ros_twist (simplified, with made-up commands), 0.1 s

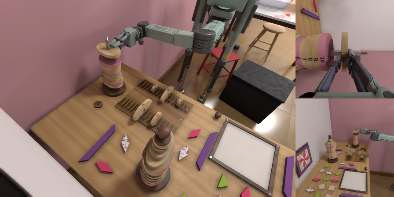R 735 -414 253, 98 -18 0, 0 0 100, 15. Base. Camera 1310 16 695, -61 -24 -76, -43 90 6

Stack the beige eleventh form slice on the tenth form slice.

twist: {linear: {x: -0.003, y: -0.001, z: -0.049}, angular: {x: 0.00, y: 0.00, z: 0.00}}
gripper: {position: 0.008}
cmd_vel: {linear: {x: 0.000, y: 0.000}, angular: {z: 0.00}}
